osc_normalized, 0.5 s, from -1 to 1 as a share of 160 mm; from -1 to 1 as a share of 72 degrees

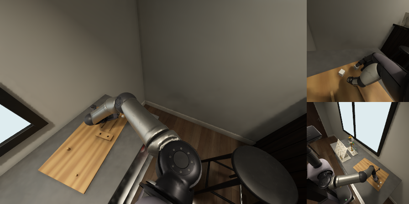R 564 -339 63, 40 -38 -83, -69 -72 0, 23, tips 13 15 105, 13 64 105, 5 37 62, -8 34 55. Base. Head -61 46. Camera 90 -73 681, 33 -61 -72, -88 -48 0

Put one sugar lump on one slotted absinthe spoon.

[0.117, -0.119, -0.180, 0.000, 0.000, -0.009, 0.44, 0.000, 0.000, 0.000, 0.000, 0.000, 0.000, 0.000, 0.000, 0.000, 0.000, 0.000, 0.000, 0.000, 0.000, 0.000, 0.000, 0.000]
